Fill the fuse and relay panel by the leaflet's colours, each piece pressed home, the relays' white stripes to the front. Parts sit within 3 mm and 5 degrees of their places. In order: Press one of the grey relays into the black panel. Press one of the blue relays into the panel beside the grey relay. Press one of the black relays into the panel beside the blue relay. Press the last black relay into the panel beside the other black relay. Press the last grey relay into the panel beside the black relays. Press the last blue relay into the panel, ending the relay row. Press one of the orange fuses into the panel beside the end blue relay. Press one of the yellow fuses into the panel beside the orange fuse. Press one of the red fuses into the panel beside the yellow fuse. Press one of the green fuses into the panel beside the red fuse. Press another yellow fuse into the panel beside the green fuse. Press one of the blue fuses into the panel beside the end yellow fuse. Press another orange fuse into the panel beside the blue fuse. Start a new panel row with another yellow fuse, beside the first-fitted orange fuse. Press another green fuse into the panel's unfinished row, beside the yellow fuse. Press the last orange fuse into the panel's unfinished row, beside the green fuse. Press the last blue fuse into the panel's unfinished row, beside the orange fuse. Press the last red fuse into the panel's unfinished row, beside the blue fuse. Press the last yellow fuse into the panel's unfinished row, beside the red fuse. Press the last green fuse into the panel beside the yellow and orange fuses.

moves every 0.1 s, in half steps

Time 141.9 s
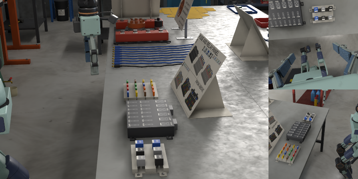C521 R463613595501600500521500402138e378521602

hold
B501502499
B505506497
B510511493
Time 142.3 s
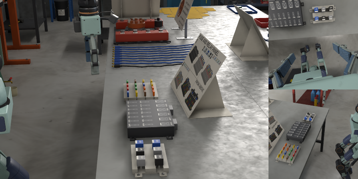C521 R464613596501600500520500402138e378521603

B514517490
B518523487
B522527484
B525530482
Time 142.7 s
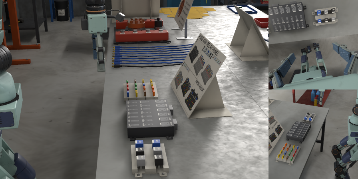C521 R470613604501600500516500401138e384521613

B527532481
B529534480
B529535479
B529535479
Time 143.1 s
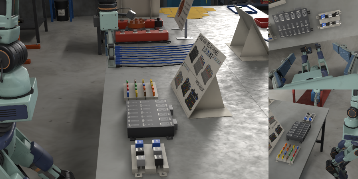C521 R479613614501600500510500401138e394521628

B528533481
B526531482
B523528484
B520524486
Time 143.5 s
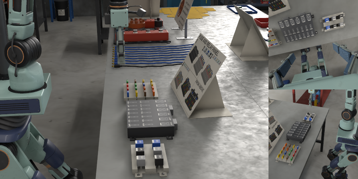C521 R487613622501600500505500400138e404521642

B516519488
B511514491
B507509495
hold
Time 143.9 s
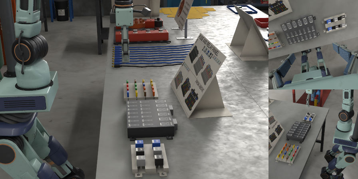C521 R492613626501600500502500400138e409521649

hold
hold
hold
hold
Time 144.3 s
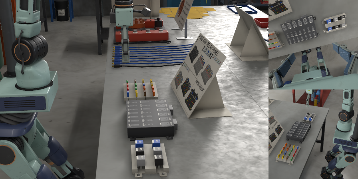C521 R492613626501600500503500400138e409521649

hold
R507514488500486500500
R513528473500474500500
R519542460500466500500
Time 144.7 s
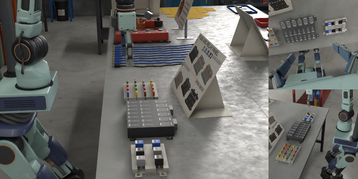C521 R494617622501600500516500401138e412521647

R522546455500464500500
R523550453500462500500
R524550452500462500487
R523550453501462498500
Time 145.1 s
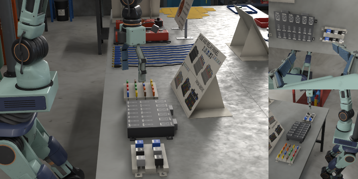C521 R499628612500600500543500410132e422524642

R523550453501462498475
R523550453498462499500
R523550453498462499482
R523550453499462497500
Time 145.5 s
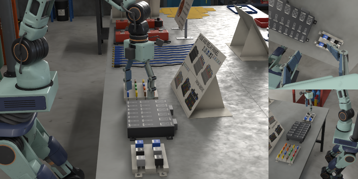C521 R504639601500600501568501427100e431528634

R524548452499464497479
R523548453498462499500
R523550453500462500479
R523552451500462500500
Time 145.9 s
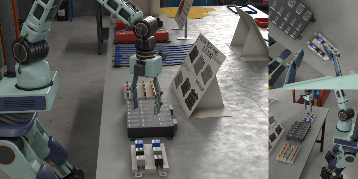C521 R509650591499600501586501449074e440535625

R523552451499462497478
R523550453499462497500
R523548453498462499479
R523550453498462499500
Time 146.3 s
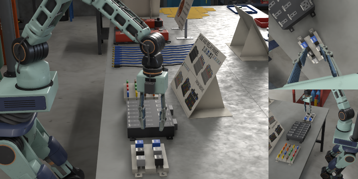C521 R514661580499600500597501477046e447544615

R522550455499464497500
R519542460499466497500
R516532470498470499500
R509518484498484499500
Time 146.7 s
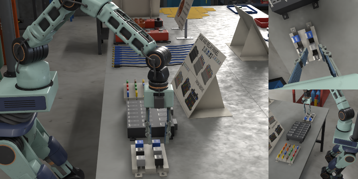C521 R518670573499600500600501501044e451553607

R503506495
R500500500500500500500
R500498500
R500500500
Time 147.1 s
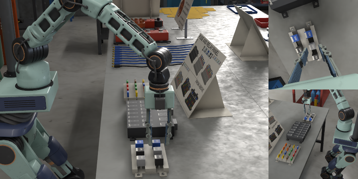C521 R518670572499600500600501501044e452554607

R500504500
R496520503
R494538503
R496542503
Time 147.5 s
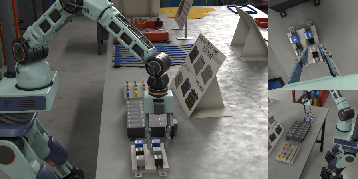C521 R517676573499600500600501501044e453555606

R500532500500500500472
R500518500
hold
R500500500
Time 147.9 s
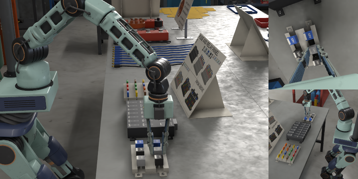C521 R517679573499600500600501501027e454557605

hold
hold
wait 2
R500478500
R500452500
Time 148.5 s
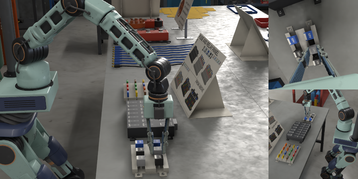C521 R517679573499600500600501501027e453556605

R498430504
R500422512500500500500
R503430540
R504450575
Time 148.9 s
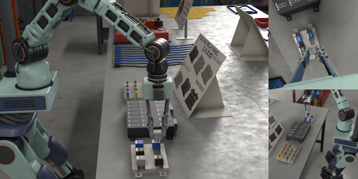C521 R517662577500600500600500501027e449548610

R506476597
R508494602
R507502604
R506502606
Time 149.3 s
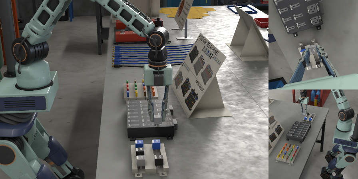C521 R519659599500600500600500501027e448542621

R507500607
R507502607
R507502607
R506502606
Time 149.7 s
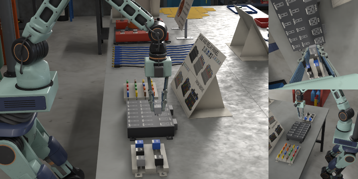C521 R521659622500600500600500501027e449539630

R506502606500498500500
R507502604
R507502604
R507502607
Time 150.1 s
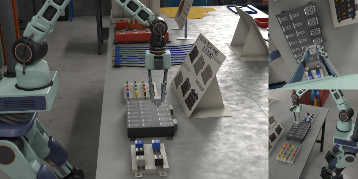C521 R522660645500600500600500502027e451538640

R507502607
R507504604
R509512599
R512524591
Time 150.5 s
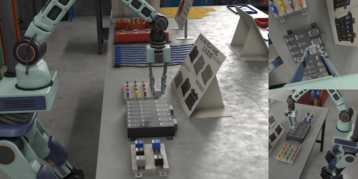C521 R524661669500600500600500502027e455540649

R513534564
R513532535
R507520516
hold
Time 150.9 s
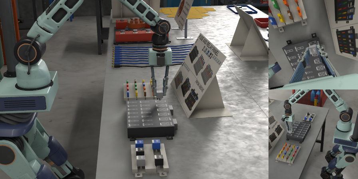C521 R526667678500600500600500502027e460545654

R498500499
hold
hold
hold
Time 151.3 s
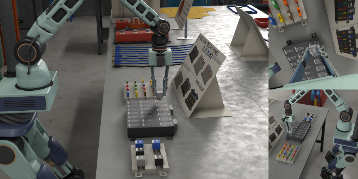C521 R526667678500600500600500502027e460545654

R503506506
R507514513
R503520511
R500522504
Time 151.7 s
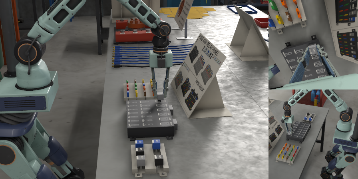C521 R527671680500600500600500502027e462546655

R500522500
R500524500
R502524501
hold
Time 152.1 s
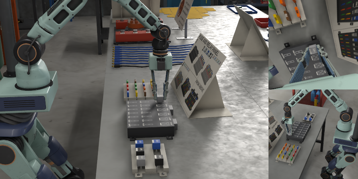C521 R527673680500600500600500502027e463548655

R502508501
R500500500
hold
hold
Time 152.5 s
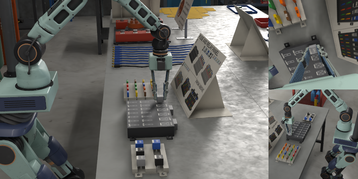C521 R527673680500600500600500502027e463548655

R502498501500500500517
hold
R500500500
hold
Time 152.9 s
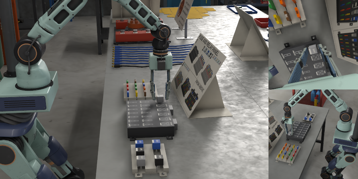C521 R527673680500600500600500502044e463548655

R498498499
R500478500
R501460494
R496458466
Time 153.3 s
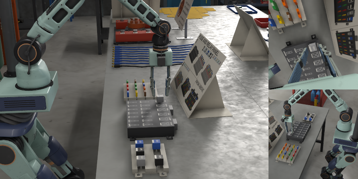C521 R527668680500600500600500502044e461545654

R493466434
R490482410
R491496401
R489504396
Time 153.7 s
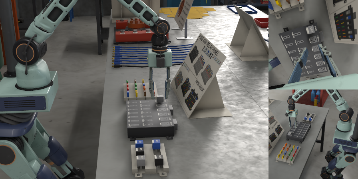C521 R525664659500600500600500502044e456541646

R488504393
R490504394
R491502397
R489502396
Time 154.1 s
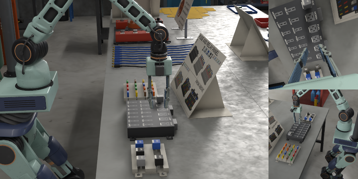C521 R522664635500600500600500502044e453540635

R489504396
R489504396
R490504394
R490504394
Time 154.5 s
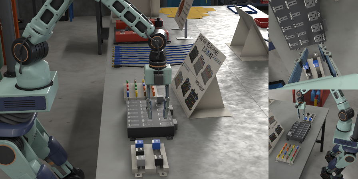C521 R520665612500600500600500502044e451542625

R489508396
R490514398
R490520406
R493524430
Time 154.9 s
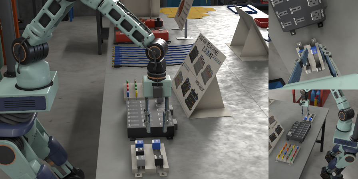C521 R517669591500600500600500502044e450546615

R495526456
R500516479
R501504494
R500500500
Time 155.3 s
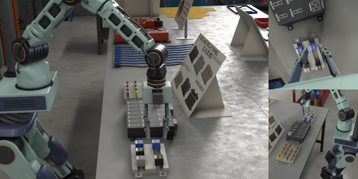C521 R517671586500600500600500502044e451549612

hold
R500504500
R499518502
R499532502
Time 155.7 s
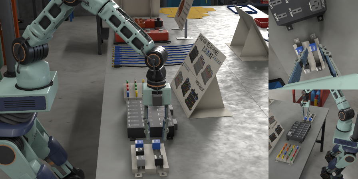C521 R517674587500600500600500502044e452550611

R500536500
R500528500500500500472
R499516502
R500504500
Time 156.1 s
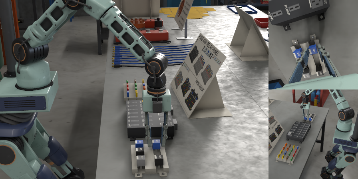C521 R517679587500600500600500502029e454553610

hold
hold
hold
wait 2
R500478500
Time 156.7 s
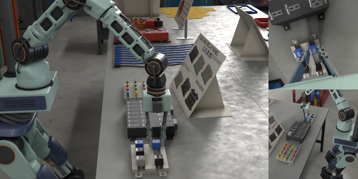C521 R517679587500600500600500502027e454553610

R500452500
R500430504
R500422512
R503432540
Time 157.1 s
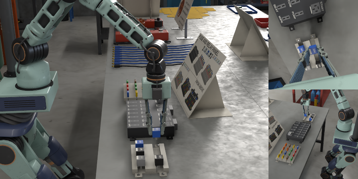C521 R517665588500600499600500502027e449546614

R506452572
R510476594
R510494602
R509502603
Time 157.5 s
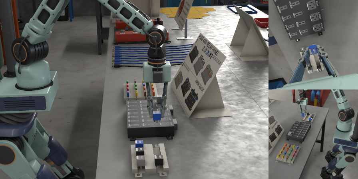C521 R519659606500600499600500502027e447540623

R511504604
R510502606
R509502603
R509502603
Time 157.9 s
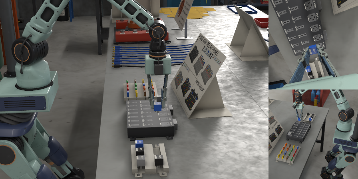C521 R521660627500600500600500502027e449539632

R511502604
R509504603
R510506602
R514514599
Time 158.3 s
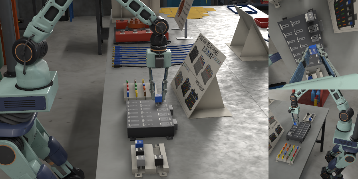C521 R523660653500600500600500502027e453539641

R514524590
R513532564
R512532536501500498500
R508520514
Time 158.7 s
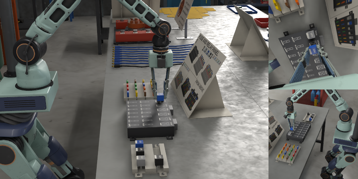C521 R526667667500600500600500502027e459544648

hold
hold
hold
hold
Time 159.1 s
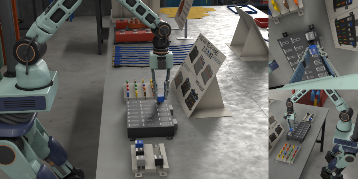C521 R527668668500600500600500502027e459544648

R501508503
R503516506
R503520506
R501520503
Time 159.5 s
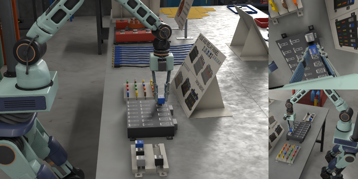C521 R527670668500600500600500502027e461546648

R500522500
R500524500
R500522500
R500520500
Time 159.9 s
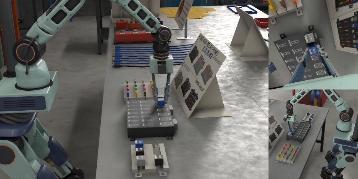C521 R527673669500600500600500502027e462547648

R500508500
R500500500
R500498500
hold
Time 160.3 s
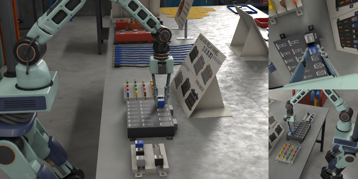C521 R527673669500600500600500502027e462547648

hold
R500498500500500500517
hold
hold
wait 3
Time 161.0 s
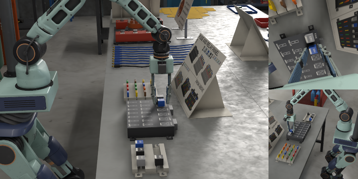C521 R527673669500600500600500502043e462547648

hold
hold
R500488500
R500468500
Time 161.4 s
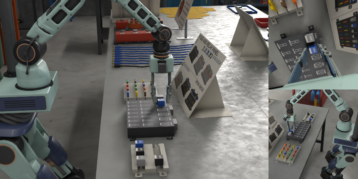C521 R527671669500600500600500502044e462546648

R496458482
R488460452
R481474428
R477490414
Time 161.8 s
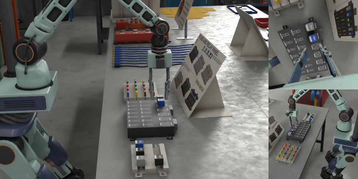C521 R524664657500600500600500502044e456541644

R476500407
R477502405
R477502405
R475504404
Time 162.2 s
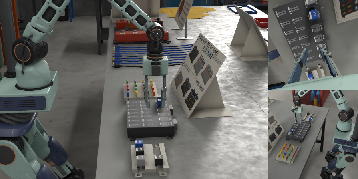C521 R519664636500600500600500502044e451539635

R477504405
R475504404
R475502404
R474502406
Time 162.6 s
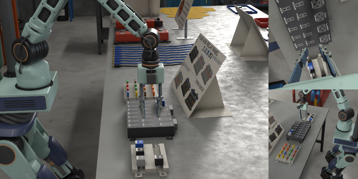C521 R513665615500600500600500502044e446538626

R475502404
R477504405
R477504405500500500500
R477506405
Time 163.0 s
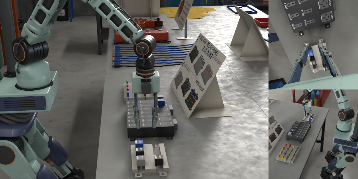C521 R508666593500600500600500502044e443540617

R476510407
R477516410
R479522422
R486526447
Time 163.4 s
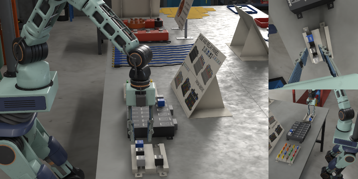C521 R503669575500600501600500502044e441544608

R492522468
hold
hold
hold
